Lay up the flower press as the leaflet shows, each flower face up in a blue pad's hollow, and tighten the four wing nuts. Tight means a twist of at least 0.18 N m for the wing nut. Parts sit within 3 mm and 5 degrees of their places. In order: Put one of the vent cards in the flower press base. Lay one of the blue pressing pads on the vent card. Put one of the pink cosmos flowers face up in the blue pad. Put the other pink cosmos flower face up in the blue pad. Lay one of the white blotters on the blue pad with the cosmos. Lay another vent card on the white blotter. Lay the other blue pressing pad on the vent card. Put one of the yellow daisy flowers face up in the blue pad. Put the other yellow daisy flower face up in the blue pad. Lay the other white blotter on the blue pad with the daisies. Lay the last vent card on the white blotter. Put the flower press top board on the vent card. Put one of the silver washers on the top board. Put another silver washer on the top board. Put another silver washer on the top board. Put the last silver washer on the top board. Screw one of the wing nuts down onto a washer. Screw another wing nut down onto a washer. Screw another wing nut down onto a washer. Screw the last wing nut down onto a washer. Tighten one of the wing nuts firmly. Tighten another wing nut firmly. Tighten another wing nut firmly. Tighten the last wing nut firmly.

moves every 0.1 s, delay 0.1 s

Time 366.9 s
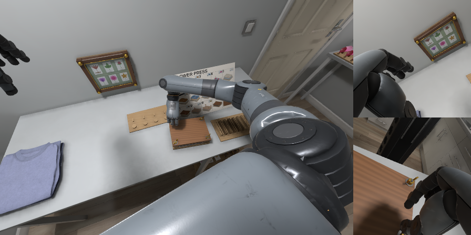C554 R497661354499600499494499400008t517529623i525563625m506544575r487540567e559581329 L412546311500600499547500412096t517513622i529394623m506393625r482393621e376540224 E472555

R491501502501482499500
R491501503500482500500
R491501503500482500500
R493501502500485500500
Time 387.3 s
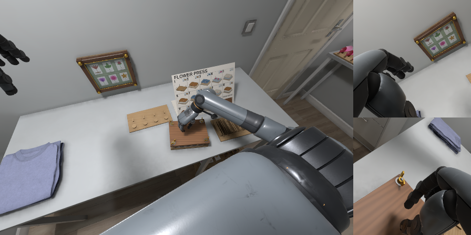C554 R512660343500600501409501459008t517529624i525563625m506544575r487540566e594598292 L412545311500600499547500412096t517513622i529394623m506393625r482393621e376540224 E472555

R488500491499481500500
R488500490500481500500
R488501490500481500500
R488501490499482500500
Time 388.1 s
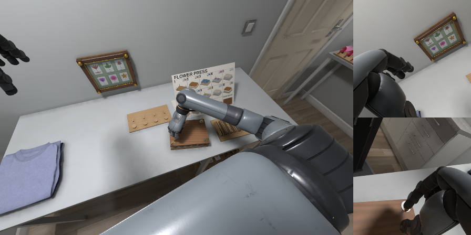C554 R501661334500600500446500416008t517529624i525563625m506544575r487540566e582599304 L412545311500600499547500412096t517513622i529394623m506393625r482393621e376540224 E472555

R488501490500481500500
R488501490500481500500
R489501490500482500500
R491501492500486500500
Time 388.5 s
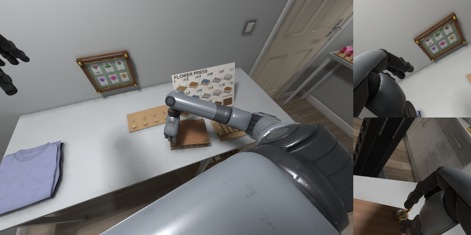C554 R496661329500600500473500404008t517529624i525563625m506544575r487540566e574599309 L412545311500600499547500412096t517513622i529394623m506393625r482393621e376540224 E472555

R494500495500490500500
R497499497
R499500499499498500500
hold
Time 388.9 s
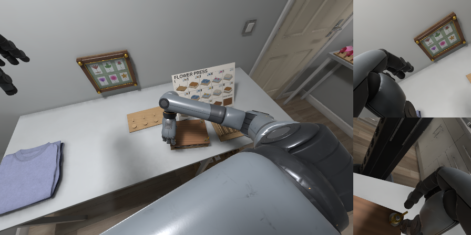C554 R494661327500600500485500401008t517529624i525563625m506544575r487540566e570600311 L412545311500600499547500412096t517513622i529394623m506393625r482393621e376540224 E472555

R500500500500500500500
R500501500
R501507500
R502513499
R502514499
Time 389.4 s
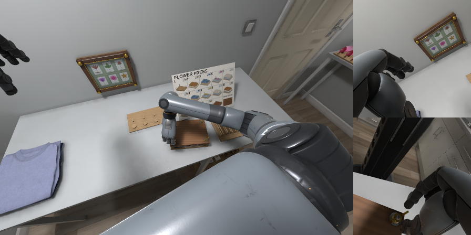C554 R494663327500600500486500401008t517529624i525563625m506544575r487540566e569600311 L412545311500600499547500412096t517513622i529394623m506393625r482393621e376540224 E472555

R501512500
R500508500500504500500
R500503499500509500500
R500500499500514500500
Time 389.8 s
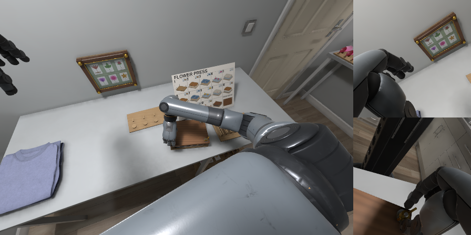C554 R494668327500600500484500401008t517529624i525563625m506544575r487540566e569601310 L412545311500600499547499412096t517513622i529394623m506393625r482393621e376540224 E472555

R500499500501517500500
R501500500501518500500
R501500500500518500500
R501500501500517500500
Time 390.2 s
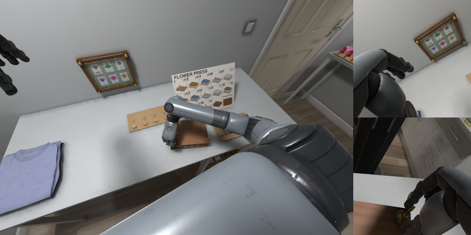C554 R494668327500600500460500408008t516529624i525563625m506544575r487540566e574602306 L412545311500600499547499412096t517513622i529394623m506393625r482393621e376540224 E472555

R500500501500518500500t501500500
R500500500500518500500i500500499
R501500500500518501500
R501500500500518501500
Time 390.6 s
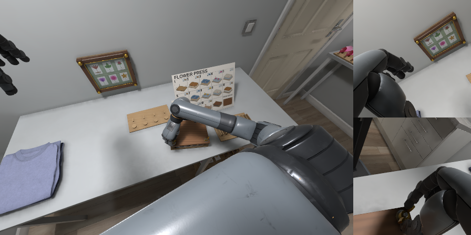C554 R494668327501600500437500422008t516529624i525563625m506544575r487540566e579603301 L412545311500600499547499412096t517513622i529394623m506393625r482393621e376540224 E472555

R501500500501518500500
R500500500501518500500
R500500500500518500500e508505482
R501500499500518500500t502500500
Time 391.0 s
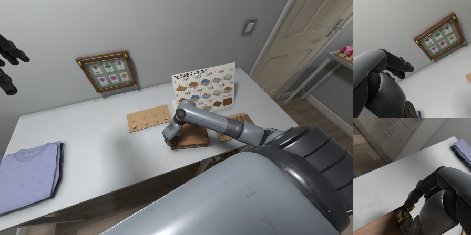C554 R494668328500600500418500443008t516529624i525564625m506544575r487540566e584604295 L412545311500600499547499412096t517513622i529394623m506393625r482393621e376540224 E472555

R501500499500517500500
R500500500500517500500
R500500499501518500500
R501500499501518500500
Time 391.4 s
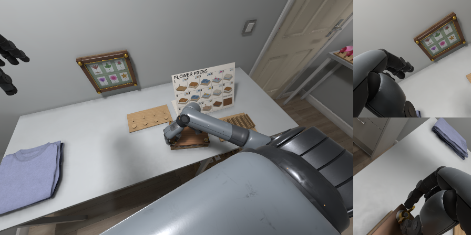C554 R494668328500600499406500467009t517529624i525564624m506544575r487540566e586606287 L412545311500600499547499412096t517513622i529394623m506393625r482393621e376540224 E472555

R501500499500517500500t501502500
R500500499500515500500t501505499i500497499m500500499r500500499
R500500499500512500500t501506499i500495499m500500497r500500497
hold
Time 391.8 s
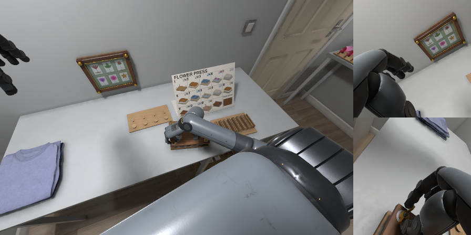C554 R495668328500600500400500492008t516529624i525563624m506544575r487540566e588608279 L412545311500600499547499412096t517513622i529394623m506393625r482393621e376540224 E472555

Rm500500497r500500497
Rt501503499i500498500m500500497r500500497
Rt501502499i500499500m500500497
R499500499501501500500t501501500i500501500
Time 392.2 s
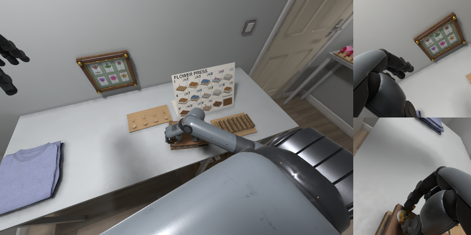C554 R495668328500600500400500497005t516530623i525561624m506544571r487541562e588608277 L412545311500600499547500412096t517513622i529394623m506393625r482393621e376540224 E472555

R499500499501505500500m500500501r500500501
R500500499500509500500t501501500r500500502
R500500499500513500500t502501500m500500502
R500500499500516500500i500501501m500500502r500500502
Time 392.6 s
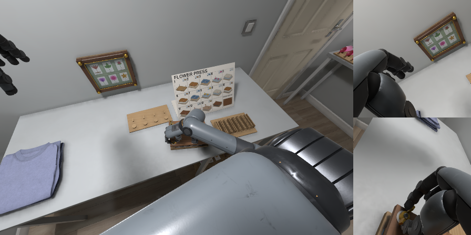C554 R495668328500600500400500504007t515529623i525562624m506544570r487540562e588609275 L412545311500600499547499412096t517513622i529394623m506393625r482393621e376540224 E472555

R500500499500517500500m500500502r500500502
R500501499500517500500
R500501499500517500500m500500501e487509472
R500501499500517500500i500501500m500500501r500500501
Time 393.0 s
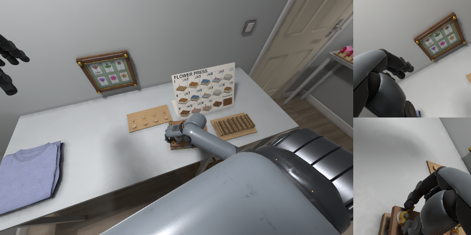C554 R495668328500600500404500528008t515529624i525562625m506544572r487540565e585612265 L412545311500600499547499412096t517513622i529394623m506393625r482393621e376540224 E472555

R500501498500517500500
R500501498501518499500
R499501499501518499500t503501500
R499501498500517500500
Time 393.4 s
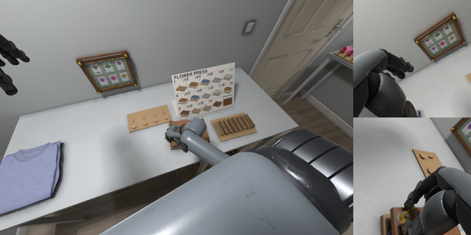C554 R495668328500600500414500551008t514529623i525563625m506544573r487540565e579615254 L412546311500600499547499412096t517513622i529394623m506393625r482393621e375540224 E472555

R499500498500517500500
R499501498500518500500
R499501498500518500500e482501481
R499500498500517500500e489500488
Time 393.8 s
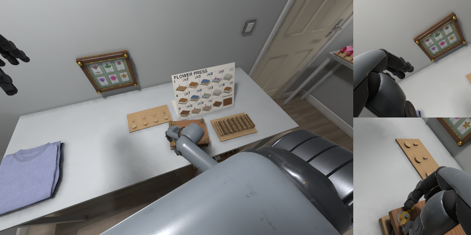C555 R495668328500600500430500572008t513529623i525563625m506544573r487540565e570617243 L412545311500600499547499412096t517513622i529394623m506393625r482393621e375540224 E472555

R499501499500517500500e492500492
R499501499500518500500e492500493
R499500498500518499500e492501494
R499500498501517499500e493501496
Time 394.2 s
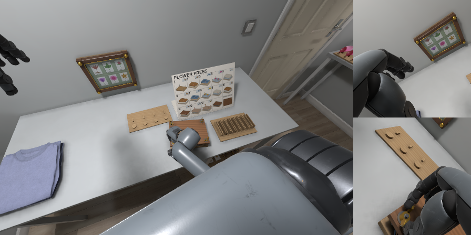C554 R495668328499600500450500587008t512529623i525563625m506544573r487540565e566617240 L412546311500600499547500412096t517513622i529394623m506393625r482393621e375540224 E472555

R499500499501515500500e496501500
R499500499500512500500e499501503
R499500499500507500500
hold
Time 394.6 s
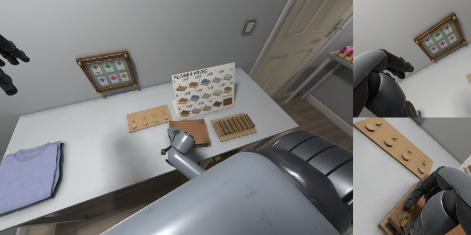C554 R495668327500600500470500595008t511529623i525563625m506544573r487540565e566618240 L412545311500600499547499412096t517513622i529394623m506393625r482393621e376540224 E472555

hold
R499500500500497500500e510500510
R499500500500492500500e517499515
R499500500499488500500
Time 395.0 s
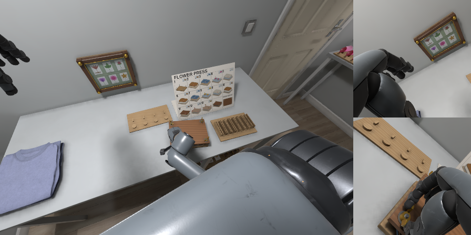C554 R495668328500600500469500595008t511529623i525563625m506544573r487540565e568617242 L412546311500600499547500412096t517513622i529394623m506393625r482393621e376540224 E472555

R498499500499484500500
R498495500500482500500m500500501
R498489500500482500500
R499476500500485500500t503501500m500500501r500500501
